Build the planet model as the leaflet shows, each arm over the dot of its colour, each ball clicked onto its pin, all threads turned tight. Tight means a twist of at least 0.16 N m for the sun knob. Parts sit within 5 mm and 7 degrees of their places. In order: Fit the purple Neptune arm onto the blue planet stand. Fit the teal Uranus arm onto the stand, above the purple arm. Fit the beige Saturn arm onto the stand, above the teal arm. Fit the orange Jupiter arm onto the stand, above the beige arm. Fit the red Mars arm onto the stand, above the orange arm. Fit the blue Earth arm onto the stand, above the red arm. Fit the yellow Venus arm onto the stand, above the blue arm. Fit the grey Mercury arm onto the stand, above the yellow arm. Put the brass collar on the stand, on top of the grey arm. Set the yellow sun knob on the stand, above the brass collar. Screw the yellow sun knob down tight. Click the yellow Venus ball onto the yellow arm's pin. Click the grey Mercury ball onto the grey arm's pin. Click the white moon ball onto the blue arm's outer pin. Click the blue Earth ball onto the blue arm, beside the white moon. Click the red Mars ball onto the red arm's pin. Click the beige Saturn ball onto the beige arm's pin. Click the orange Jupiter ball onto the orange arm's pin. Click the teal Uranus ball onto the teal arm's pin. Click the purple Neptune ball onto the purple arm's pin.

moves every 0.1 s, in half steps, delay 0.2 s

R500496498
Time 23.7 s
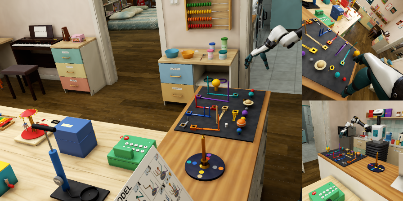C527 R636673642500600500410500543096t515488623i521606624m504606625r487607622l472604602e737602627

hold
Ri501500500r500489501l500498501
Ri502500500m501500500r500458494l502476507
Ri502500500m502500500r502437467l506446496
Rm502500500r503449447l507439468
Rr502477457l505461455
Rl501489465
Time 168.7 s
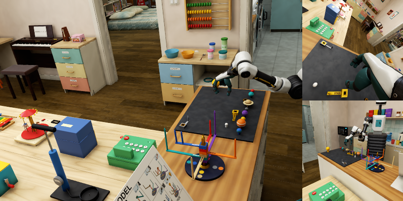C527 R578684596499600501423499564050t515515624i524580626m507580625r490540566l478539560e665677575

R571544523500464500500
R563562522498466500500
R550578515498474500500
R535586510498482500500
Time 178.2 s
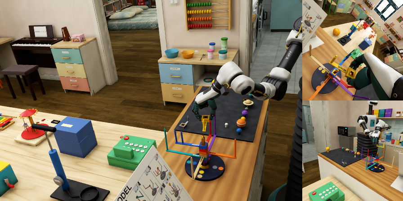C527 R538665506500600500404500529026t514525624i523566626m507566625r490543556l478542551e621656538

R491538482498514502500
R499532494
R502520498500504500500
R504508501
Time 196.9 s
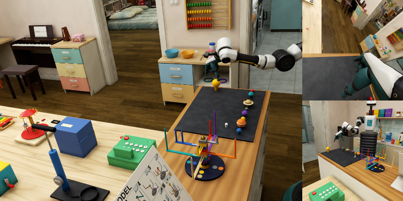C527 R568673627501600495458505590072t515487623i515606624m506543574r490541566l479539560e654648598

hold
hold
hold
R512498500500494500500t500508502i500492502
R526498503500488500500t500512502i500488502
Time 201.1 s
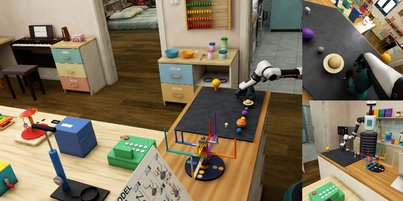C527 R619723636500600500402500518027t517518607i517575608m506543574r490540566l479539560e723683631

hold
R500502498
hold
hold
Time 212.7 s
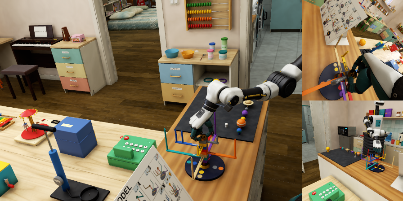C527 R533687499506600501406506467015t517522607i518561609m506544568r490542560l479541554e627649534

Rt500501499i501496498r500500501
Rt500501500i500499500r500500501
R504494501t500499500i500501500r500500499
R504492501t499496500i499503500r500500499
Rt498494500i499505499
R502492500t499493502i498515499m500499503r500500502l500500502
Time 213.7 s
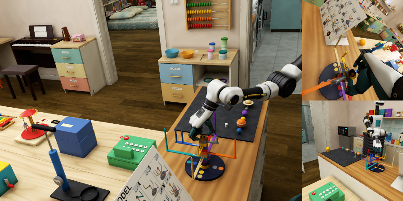C527 R533686499507600501406506467028t516515608i516574609m506543570r490542561l478540556e627649534

R512416510499492504500t500501500r500500502
R519430518499488508500r500500502l500500501
R519454520499488508500
R516476515499490506500r500499501
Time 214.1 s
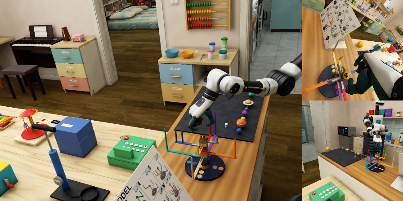C527 R534672500505600500407505465026t516518606i516575608m506543574r490542563l478539559e626647534

R509488508r500499501
R506494501500498502500
Rr500499501
hold
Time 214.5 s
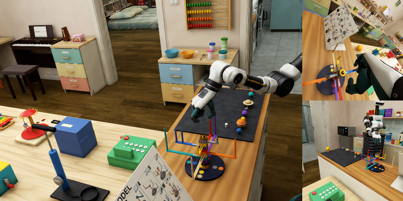C527 R536667503500600500409500458025t516519607i516575608m506543574r490541565l478539560e626651538

hold
Rt500500501i500501502m500500501
Rt501496508i500507510m499501512
Rt501486515i501519516m499511532
Rt500476515i505526513m499540546
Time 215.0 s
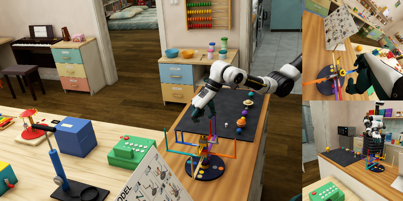C527 R536666503500600500409500458026t516519607i516576609m506543575r490540566l478539560e627651538

Rt498475508i507521506m501559537
Rt499483502i505507502m501544518
Rt499492500i503503500m501525502
Rm501511500
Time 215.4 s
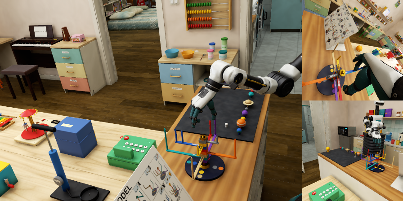C527 R536666503500600500409500458079t516496624i520603625m505578623r490540566l478539560e627651538

Rm500507500
B500499498
B499498490
B499495480
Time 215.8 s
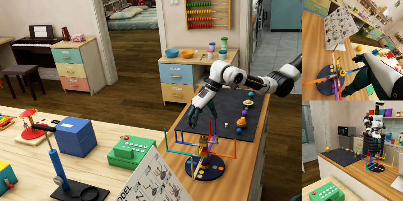C527 R536666503500600500409500458096t515488623i523605625m506606626r490540566l478539560e627651538

B498492469
B497489458
B496487449
B495485441
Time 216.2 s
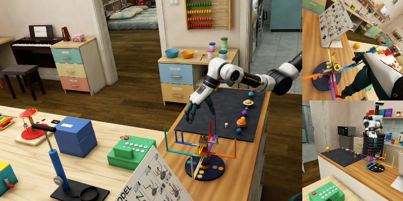C527 R535666515500600500407500464096t515488623i523605625m506606626r490540566l478539560e626651545

R504496499 B495483434
B494482429
B494480425
B494480421
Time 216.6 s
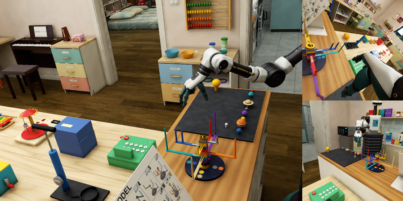C527 R533667554500600500402500480096t515488623i523605625m506606626r490540566l478539560e629651567

B493479419
B493480421
B494480423
B494481425
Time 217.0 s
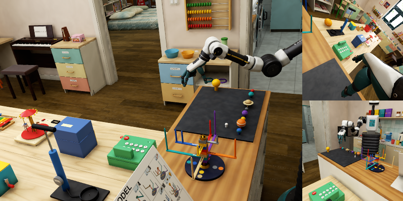C527 R544667612500600500400500507096t515488623i523605625m506606626r490540566l478539560e641651603

B494482431
B495484437
B496486444
B496488452
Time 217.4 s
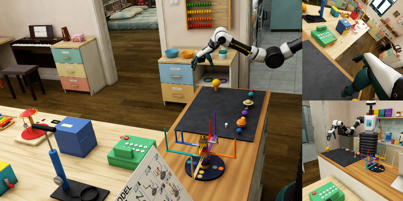C527 R564667656500600500404500528096t515488623i523605625m506606626r490540566l478539560e657651625

B497490462
B498493472
B499496483
hold
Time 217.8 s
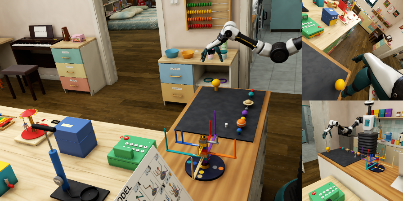C527 R581666680500600500409500541096t515488623i523605625m506606626r490540566l478539560e667651636

hold
hold
hold
hold
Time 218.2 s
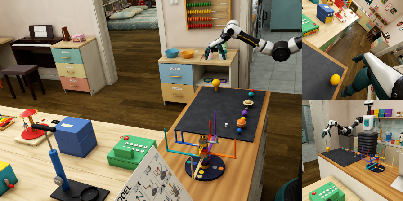C527 R584667684500600500409500543096t515488623i523605625m506606626r490540566l478539560e668651637

hold
hold
hold
hold
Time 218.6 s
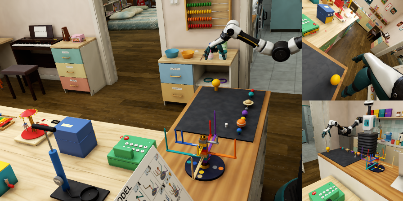C527 R584667684500600500409500542096t515488623i523605625m506606626r490540566l478539560e668651637

R503508496t500509502i500489501m500490500
R502524498i500488501m500488500
R504554499t500508501i500489500m500489500
R504578501t500504500i501498500m500496500
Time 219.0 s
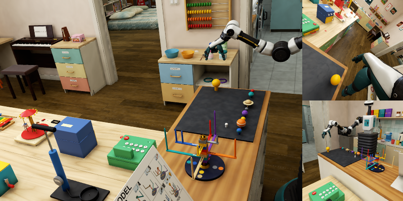C527 R584669684500600500409500542087t515494625i523595626m506598626r490540566l478539560e669652637

R502596498500502500500t500503500i500499500m500497500
R502600498t500503500i500499500
R503588496t500504500
R503570496502500500500m500498500r500500499l501500499
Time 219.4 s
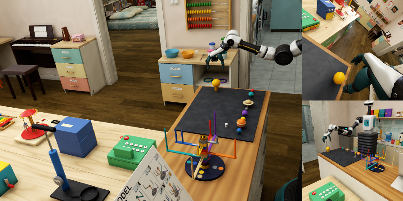C527 R584685684500600499410500543078t515499625i524592626m506593626r490540566l478539560e672656636

R501548496m500499500r500501500l501500500
R501528496t500502500i500498500m500498500l500500499
R502510498t500499500i500501500m501500500r500500501l500500501
Rt500499500i500501500
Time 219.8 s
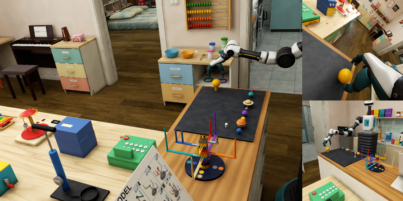C527 R584699684500600500410500543073t515503625i523591626m506591626r490540566l479539559e674660634

R502496498m500501500
hold
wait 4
R502510498t500503500i500496500m500495500
R502524498
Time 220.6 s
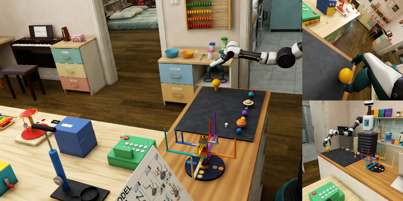C527 R584700684500600500410500543074t515502625i523591626m506591626r490540566l479539560e675660634

R502536498t500503500i500496500m500495500
R502538498500500502500t500503500i500496500m500495500
R502530498t500503500i500496500m500495500
R503518496t500503500i500496500m500495500
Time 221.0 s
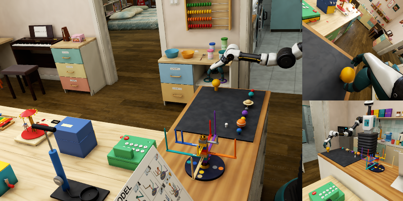C527 R584705684500600500410500543067t515505625i523587626m506586626r490540566l479539560e675660634

R500506498t500503500i500496500m500495500
R503502496t500503500i500496500m500495500
Rt499503500i500496500m500494500
Rt499504500i500495500m500494500
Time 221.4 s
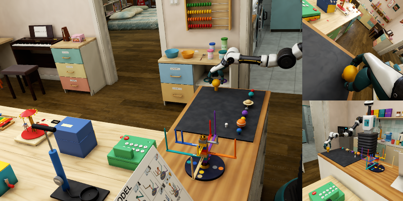C527 R584710684500600500410500543056t515509625i523581626m506579626r490540566l479539560e675661634

Rt500504500i500495500m500494500
Rt500499500i500495500m500500499
Ri500494500
Ri500494500
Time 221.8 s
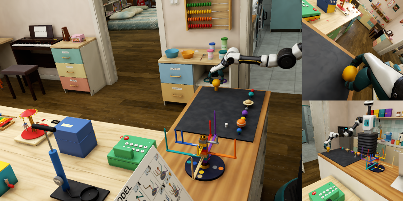C527 R584710684499600500410500543050t515510625i523576626m506575626r490540566l479539560e675661634

Rt500506500i500498500m500497500r500500499l500500499
Rt501516499i500496499m500493499r500500497l500500497
R502498498t502523497i499492498m500490498l501500497
Rt502523496i499490497m500489497r500500497
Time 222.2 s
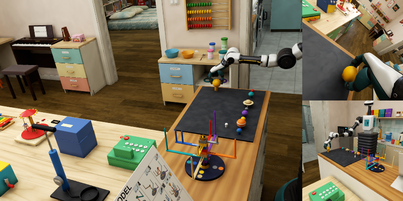C527 R584710684499600500410500543049t515510625i524574626m506575625r490540566l479539560e675661634

Rt502524496i499487497m500487497r500500497l501501497
Rt501523496r500500497
R500494498r500500497l500500498
R501484496r500500497l500500498
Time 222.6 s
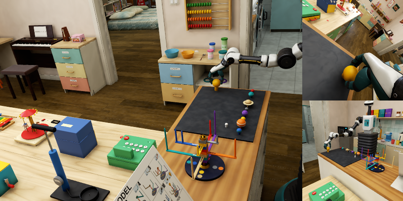C527 R584710684500600500410500543046t515513625i524573625m506574625r490540562l479540556e675661634

R501466496
R501438494t502523496r500501497l500501498
R501410492500498500500
R499388482500496500500
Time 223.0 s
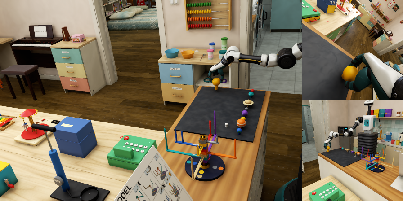C527 R584704684500600500410500543046t515512624i525573625m506574626r490540558l479540553e675661634

R497376471500492500500i498488498r500501499l500501499
R495378452500488500500
R492384435500484498500
R488398419500482498500t503524496r499501499l500500499
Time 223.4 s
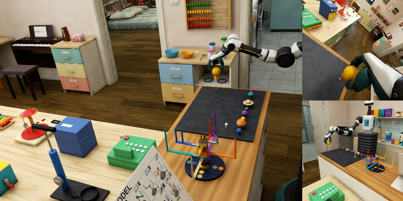C527 R583685680499600500408499540046t515512624i524573625m506574626r490541557l478541552e674659634

R488418412500480498500
R489442417500480500500
R490460431500482500500
R495476450498488500500
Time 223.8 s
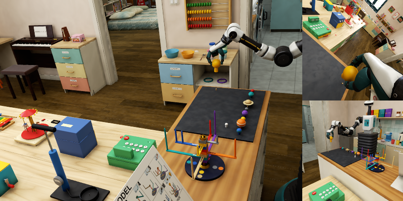C527 R580665663499600501404499526046t516512625i524573626m506573626r490542556l478542551e666654626

R498486467498492500500
R499492482
hold
hold
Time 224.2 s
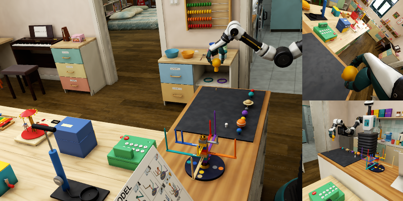C527 R579662656500600500402500520046t516512625i524573626m506573626r490542556l478542551e665654623

hold
B501501503
B503505511
B505510524
B508515537
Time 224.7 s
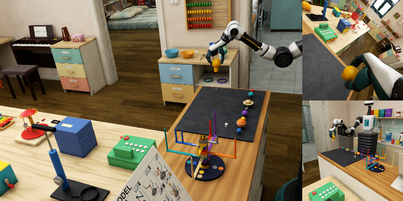C527 R578662654499600499402500519046t516512625i524573626m506573626r490542556l478542551e663654621

B511520548
B513524557
B514527565
B515529571
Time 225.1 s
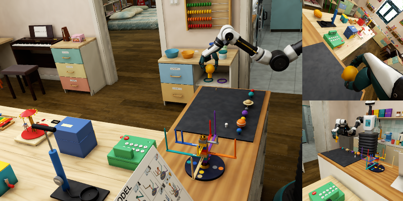C527 R563662630500600499400500507046t516512625i524573626m506573626r490542556l478542551e654653610

R506494501502500500500t501524496m500487496r500501500 B515531575
B516532578
R505496497 B516532576
B515531575
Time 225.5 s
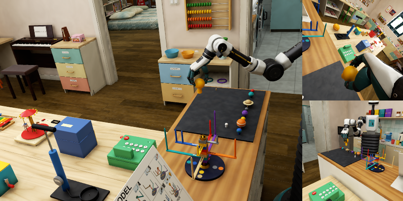C527 R542662584500600500401500486046t516512625i524573626m507573626r490543556l478542551e636654584

B514528568
B513525562
B511521552
B509517542
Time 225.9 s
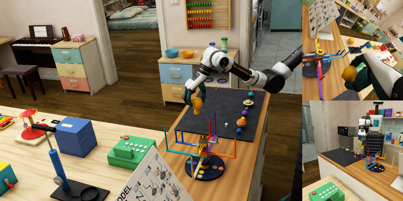C527 R532662528500600500407500463046t516512625i524573626m507573626r490543556l478542551e622654547

B507512530
B504507518
hold
hold
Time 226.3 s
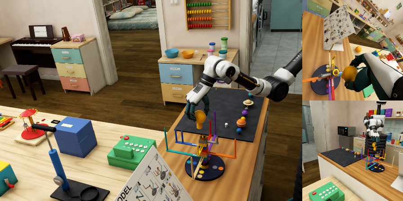C527 R532662506500600500411500454046t516512625i524573626m507573626r490543556l478542551e620654535

hold
hold
hold
hold
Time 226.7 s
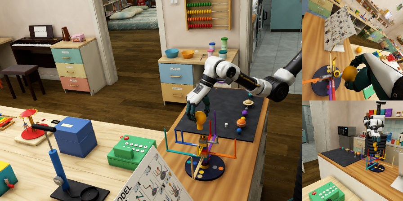C527 R532662506500600500411500454046t516512625i524573626m507573626r490543556l478542551e619654533

hold
hold
hold
hold
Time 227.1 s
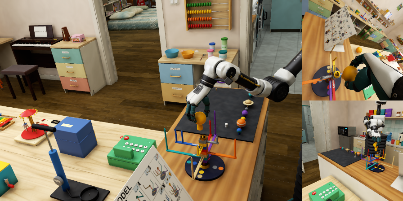C527 R532662505500600500411500454046t516512625i524573626m507573626r490543556l478542551e619654533

hold
R506490491500496500500
R509486483500490500500
R515486476500484500500
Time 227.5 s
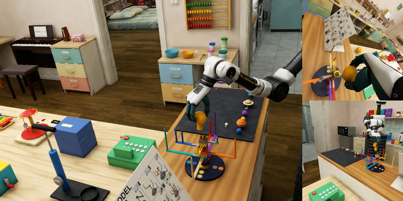C527 R532662505500600500411500454046t516512625i524573626m507573626r490543556l478542551e619654533

R517492475500482500500
R514500480500488500500
R508508489500494500500
hold
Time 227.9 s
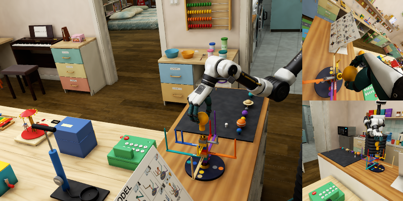C527 R534661500500600500417500444046t516512625i524573626m507573626r490543556l478542551e619653531

hold
R502496500
hold
hold
hold
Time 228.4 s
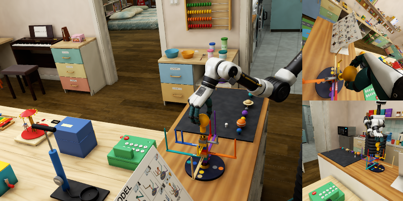C527 R534663500500600500417500444046t516512625i524573626m507573626r490543556l478542551e620653531

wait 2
R503502496502500500500
R501508496504500499500
R501512494
R501514496
R503518496
R504516499
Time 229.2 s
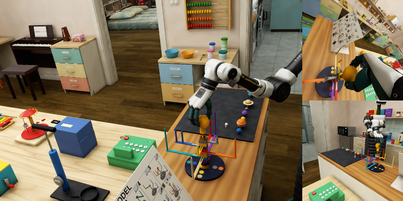C527 R534664500501600502417502444046t516512625i524573626m507573626r490543556l478542551e620653530

R504510499
R504506499
R504502499t501524496m499486495
hold
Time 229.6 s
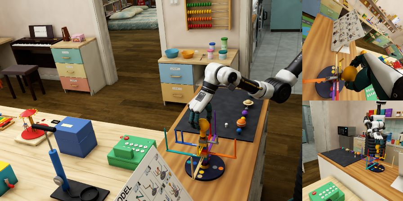C527 R534668499501600502417502444046t516512624i524573626m507574626r490543556l478542551e621654531

hold
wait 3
R502502500500516500500
R502502500500536500500
R504502501500570500500
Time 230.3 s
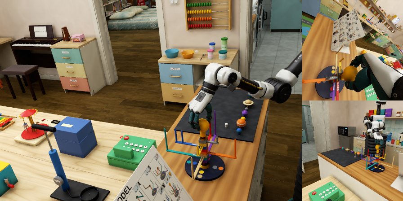C527 R534668499501600502417502444046t515512624i524573626m506573625r490543556l478542551e621654531

R504502503500598500500
R504502503502614500500
R506502503502618500500
R508502503502616500500
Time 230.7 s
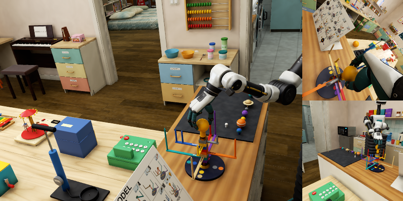C527 R533668500502600500400502493046t515512624i524573626m506573625r490543556l478542551e625653521

R508502503502614500500
R508502501502598500500
R508502501502578500500
R508502499500546500500
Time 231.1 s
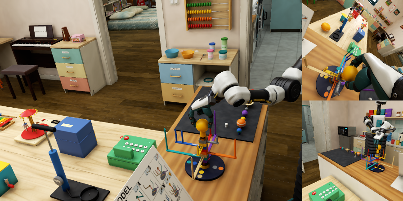C527 R534668500502600499420502559046t515512624i524573626m506574625r490543556l478542551e623645516

R508502499500520498500
hold
hold
R504496499500500500500
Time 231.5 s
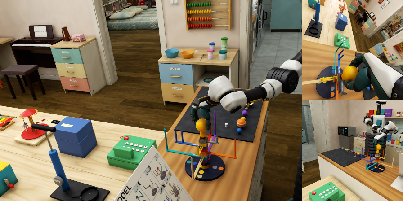C527 R534668501502600499446502584046t515512624i524573626m506574625r490543556l478542551e619634513

hold
hold
hold
R504496499
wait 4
R506500499t501512499i499494499m500493498
R507502497502498500500t501500500i500499500m500499500
R509502498502494500500t500498500i500502500m500502500
R507502497500488500500t500496500i500504500m500504500
